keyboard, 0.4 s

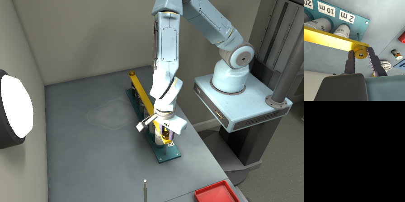R 42 606 536, 0 100 0, 78 0 -63, 29. Camera 736, 0 65 76, 100 0 0

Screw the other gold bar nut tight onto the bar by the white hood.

> d6 w4 e33 x10
